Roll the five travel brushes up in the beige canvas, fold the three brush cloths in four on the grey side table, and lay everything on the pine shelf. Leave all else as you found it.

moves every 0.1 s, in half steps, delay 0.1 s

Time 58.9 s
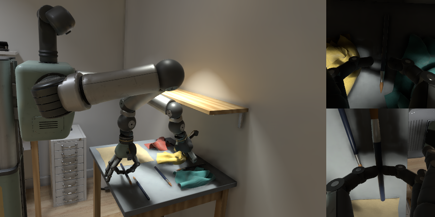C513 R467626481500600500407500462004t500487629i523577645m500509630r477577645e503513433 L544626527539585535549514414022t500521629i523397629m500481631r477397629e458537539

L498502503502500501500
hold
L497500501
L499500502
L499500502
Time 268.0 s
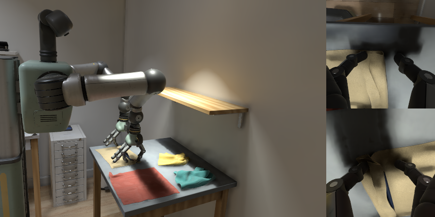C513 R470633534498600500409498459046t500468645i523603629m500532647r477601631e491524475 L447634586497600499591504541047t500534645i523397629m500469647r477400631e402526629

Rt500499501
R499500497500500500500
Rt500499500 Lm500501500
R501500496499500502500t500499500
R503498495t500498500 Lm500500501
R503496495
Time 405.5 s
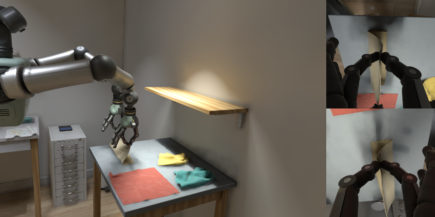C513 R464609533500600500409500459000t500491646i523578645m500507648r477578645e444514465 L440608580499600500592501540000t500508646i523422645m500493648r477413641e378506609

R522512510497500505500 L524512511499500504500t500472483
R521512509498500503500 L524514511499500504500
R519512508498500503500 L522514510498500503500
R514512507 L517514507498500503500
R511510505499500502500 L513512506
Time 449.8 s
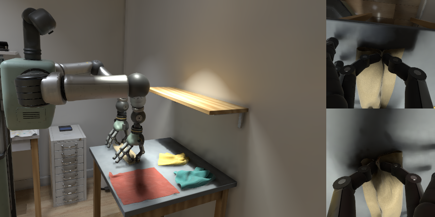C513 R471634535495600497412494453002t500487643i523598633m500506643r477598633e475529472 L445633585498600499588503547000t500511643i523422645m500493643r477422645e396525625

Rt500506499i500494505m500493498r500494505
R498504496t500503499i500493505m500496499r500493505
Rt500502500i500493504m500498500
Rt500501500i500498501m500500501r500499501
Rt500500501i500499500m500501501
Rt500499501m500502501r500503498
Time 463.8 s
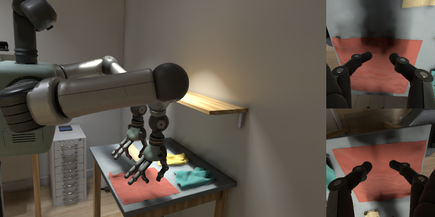C513 R497617460497600499409497459030t500475645i523601631m500523647r477602630e502515394 L474617508497600499591503541030t500525645i523397629m500477647r477398630e430516558

R497506501500498500500 L497508498500498500500
R498516499500496500500 L494516494500496500500
R498526499500494500500 L494526491500496500500
R498530499498494499500 L494534491500496500500
R497534501 L494538494500496500500
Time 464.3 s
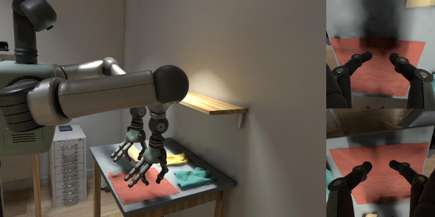C513 R497621460497600499410497457030t500475645i523601631m500523647r477602630e502517395 L474621508497600499590503543030t500525645i523397629m500477647r477398630e431519558

R497536501500498500500 L495536497
R498532499 L497532498
R497528498 L497528498
R498522499 L497522498
R498516499 L498514499
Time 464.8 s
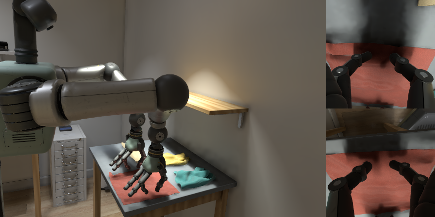C513 R497630460497600498411496455030t500475645i523601631m500523647r477602630e503523397 L473631507497600499589503545030t500525645i523397629m500477647r477398630e433525557

L500508500
hold
R498498499
hold
L498498499500498500500
R498500499 L498500499
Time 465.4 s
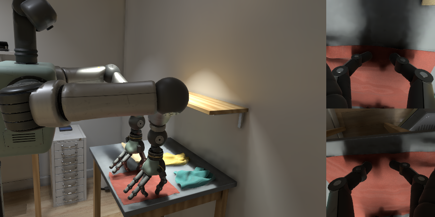C513 R497632460497600498411496455030t500475645i523601631m500523647r477602630e503524398 L473633507497600499589503545030t500525645i523397629m500477647r477398630e433527557

R498502499 L498502499
R498504499 L497504498
R498504499 L496506499
R498504499 L497506501
R497504498 L498504499
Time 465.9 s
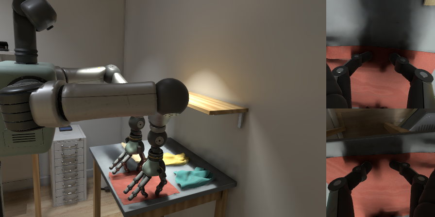C513 R497633460497600498411496455030t500475645i523601631m500523647r477602630e503525398 L473634507497600498589503546030t500525645i523397629m500477647r477398630e433527557

R497504498
R498506499 L496504499
hold
R497504498
Rt500499501 L497506501
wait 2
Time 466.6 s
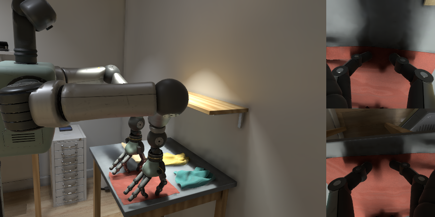C513 R497634460498600499411497455030t500476645i523601631m500523647r477602630e503525398 L473634507498600499589503546030t500524644i523397629m500477647r477398630e433528557

Rt500500501m500498500 Lt500500501m500502500
Rt500504501m500495500 L496504499t500496501m500505500
R497502498t500504500
Rt500505500m500495500 L496502499t500496500m500505500
Rt500505500m500494500 Lt500495500m500505500
Rt500505500 Lt500495500m500505500
Rt500505500m500494500 Lm500505500
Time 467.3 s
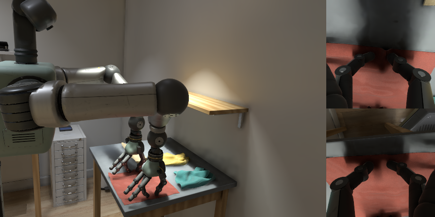C513 R497634460498600499411497455021t500479645i523601631m500518647r477602630e503525398 L473634507498600499589503546020t500521645i523397629m500483647r477398630e433528557

Rt500505500m500494500 Lt500496500m500505500
R497502498t500505500m500494500 Lt500496500m500505500
Rt500505500m500494500 Lt500496501m500506500
Rt500505500i500502498m500494500 L498504499t500496501m500506500
Rt500505500m500494500 Lt500496501m500506500
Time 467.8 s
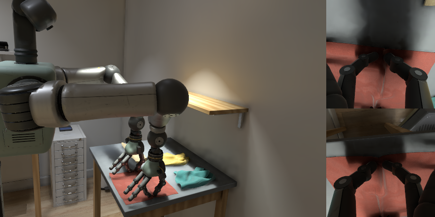C513 R497634460497600499411497455007t500485645i523601631m500510647r477602630e503525398 L473634507497600499589503546007t500514645i523397629m500490647r477398630e433528557

Rt500505500m500494500 Lt500495500m500506500
Rt500505500m500494500 L496502499t500495500m500506499
Rt500506499i500502498 Lt500499500m500503499
Rt500507499m500498499 Lt500489495i500501501m500518491r500501501
Rt500507497m500490495 Lt500479489i500504504m500531481r500504503
Rt500516492i500499500m500475486r500498502 Lt500473484i500508506m500540471r500507506
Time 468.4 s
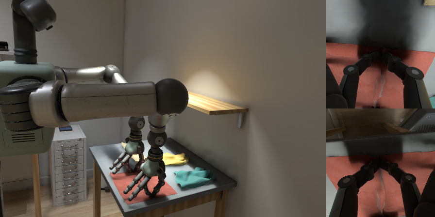C513 R497633460497600499411497455000t500489646i523600631m500505648r477602630e503525398 L473634507497600499589503546000t500511646i523398629m500493648r477398630e433527557

R497502498t500524486i500496503m500463475r500494505 Li500508506m500539472
Rt500526484i500494505m500460471r500492506 Li500506505r500506505
Ri500495504m500464473r500493506 Li500507504r500506505
R498502499i500496503r500494505 Li500507504r500506505
Rr500493504 Li500507504
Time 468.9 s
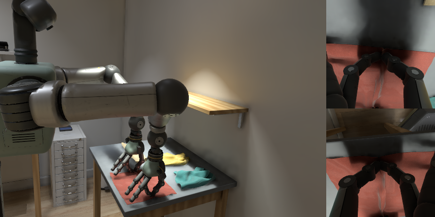C513 R497633460497600498411497455000t500492644i523593637m500502646r477595635e503525398 L473634507497600499589503546000t500511645i523407637m500493647r477406636e433528557

Rt500524486i500497502 Li500507504r500503502
Li500507504
Li500507504
Ri500499500 L497504498i500507503r500499499
Ri500499501
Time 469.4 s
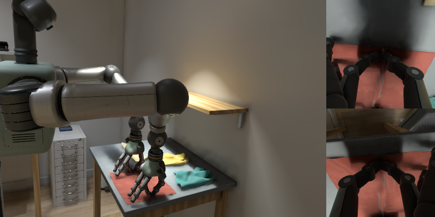C513 R497633460497600498411497455000t500492644i523589640m500502647r477584643e503525398 L473634507497600499589503546000t500511645i523418643m500493647r477413641e433528557

Ri500498501
Ri500496502
Ri500498501
Ri500497501 L497502501
Ri500497502
Ri500496502
Ri500496502 L497504498
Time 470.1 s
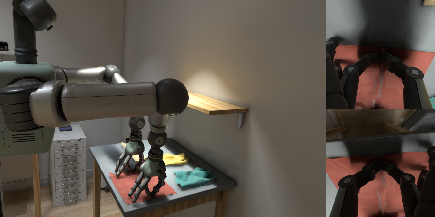C513 R497633460497600498411497455000t500492644i523584643m500502647r477584643e503525398 L473634507497600499589503546000t500510645i523423645m500493647r477416643e433528557

Ri500498501
Ri500499500
Ri500499500
hold
R497500498i500497501 L496502499
R497492498 L496494499
R498482499 L498482499
R500468500501498498500m500463472 L500468500
R500460500 L500460500500502500500
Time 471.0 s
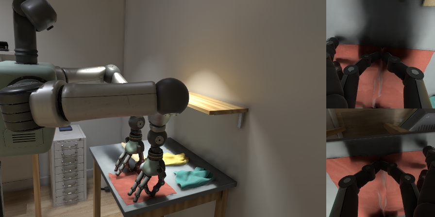C513 R497632460497600498411496455000t500492644i523578645m500502647r477584643e503524397 L473633507497600499589503546000t500510645i523423645m500493647r477416643e433527557

R499456502 L502458501
R502456501 L503458502
R505456503500502500500 L505456503
R506458502t500519490i500502499m500473481r500506496 L505456503
R508458503i500503499r500507496 L509456504501502498500e496468495
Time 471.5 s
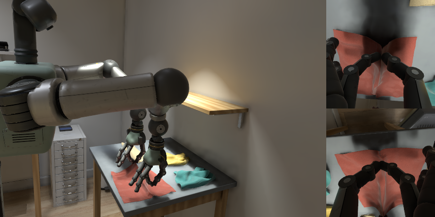C513 R498621461498600499411497454000t500492644i523578645m500502647r477584643e502518395 L474622507497600499589503545000t500510645i523423645m500493647r477416643e431520558

R508458503501500498500t500517490i500500501m500475482r500505497 L512458503e497458491
R508458505501502498500t500515491i500493503m500477484r500500499 L512460503e499456487
R510462507t500508495i500493503m500486491r500495503 L513462506e497464491
R513464506t500501498i500493503m500495497r500494503 L516464508501502498500
R513468506501502498500t500499500i500501499m500498499r500497501 L518466509
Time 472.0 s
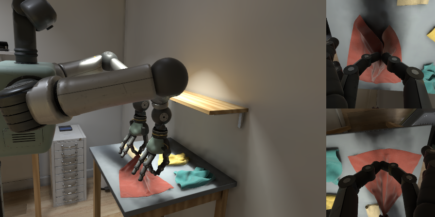C513 R501610462498600500411498455000t500492644i523574647m500504646r477585642e501512394 L478611509498600499590502544000t500510645i523423645m500493647r477416643e430510556

R518468509501504498500t500499499i500509496m500498499r500503498e493478507 L522468510501502498500
R520470510i500513494m500498499e490470515 L524470511501504498500
R521474509499502497500i500513494r500505497e488468518 L524474511
R519480508499504497500i500509495r500504497e491478513 L522480510501502498500
R514484507i500506496 L518484509499502497500
